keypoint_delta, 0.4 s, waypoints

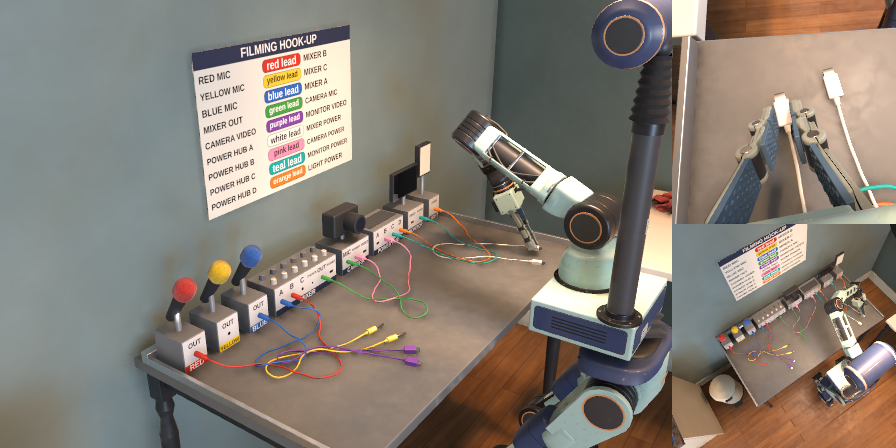R 570 857 1875, 46 87 -20, -40 0 -91, 16. Base. Camera 899, -1 39 92, 100 3 0

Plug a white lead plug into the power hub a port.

R436445473497500533525500558 B500500500
